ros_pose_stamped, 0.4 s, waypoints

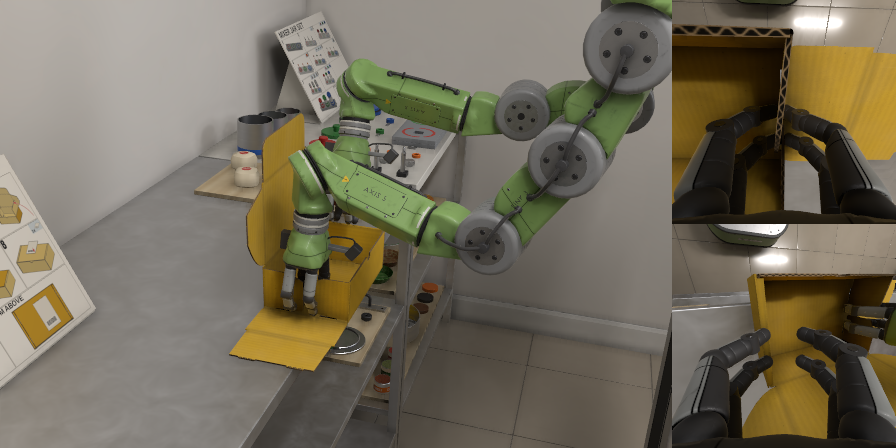R 549 -95 106, -1 38 -93, -1 93 38, 28, tips 18 -22 147, 18 22 147, -18 22 146, -18 -22 146. L 548 121 18, 6 0 -100, -1 100 0, 0, tips 18 2 145, 18 -13 143, -18 -7 143, -18 6 143. Base. Camera 115 1332 720, 28 -88 -39, -95 -31 3
right_pose: {position: {x: 0.5494, y: -0.0946, z: 0.1056}, orientation: {x: 0.004, y: -0.982, z: -0.191, w: 0.002}}
right_gripper: {position: 0.0284}
right_thumb: {thumb_x: 0.0180, thumb_y: -0.0222, thumb_z: 0.1468}
right_index: {index_x: 0.0184, index_y: 0.0222, index_z: 0.1465}
right_middle: {middle_x: -0.0184, middle_y: 0.0215, middle_z: 0.1461}
right_ring: {ring_x: -0.0184, ring_y: -0.0219, ring_z: 0.1461}
left_pose: {position: {x: 0.5482, y: 0.1210, z: 0.0177}, orientation: {x: -0.005, y: 1.000, z: 0.001, w: 0.030}}
left_gripper: {position: 0.0000}
left_thumb: {thumb_x: 0.0178, thumb_y: 0.0020, thumb_z: 0.1447}
left_index: {index_x: 0.0184, index_y: -0.0131, index_z: 0.1430}
left_middle: {middle_x: -0.0184, middle_y: -0.0075, middle_z: 0.1430}
left_ring: {ring_x: -0.0184, ring_y: 0.0063, ring_z: 0.1426}
base: {forward: 0.0000, left: 0.0000, turn_left: 0.000}

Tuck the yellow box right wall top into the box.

right_pose: {position: {x: 0.5501, y: -0.0942, z: 0.1028}, orientation: {x: 0.004, y: -0.982, z: -0.191, w: 0.003}}
right_gripper: {position: 0.0165}
right_thumb: {thumb_x: 0.0180, thumb_y: -0.0154, thumb_z: 0.1468}
right_index: {index_x: 0.0184, index_y: 0.0172, index_z: 0.1465}
right_middle: {middle_x: -0.0184, middle_y: 0.0160, middle_z: 0.1464}
right_ring: {ring_x: -0.0184, ring_y: -0.0179, ring_z: 0.1471}
left_pose: {position: {x: 0.5483, y: 0.1214, z: 0.0153}, orientation: {x: -0.005, y: 1.000, z: 0.002, w: 0.028}}
left_thumb: {thumb_x: 0.0179, thumb_y: -0.0015, thumb_z: 0.1430}
left_index: {index_x: 0.0184, index_y: -0.0071, index_z: 0.1405}
left_middle: {middle_x: -0.0184, middle_y: 0.0052, middle_z: 0.1378}
left_ring: {ring_x: -0.0184, ring_y: -0.0069, ring_z: 0.1362}
base: {forward: -0.0001, left: 0.0000, turn_left: 0.000}
